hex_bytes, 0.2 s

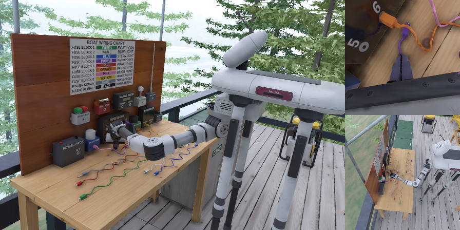R -283 716 1503, -12 82 56, 98 0 21, 2. Base. Camera 732, 3 30 95, 99 -11 0

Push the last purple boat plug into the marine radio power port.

7C17B979E800800800FFF800800800
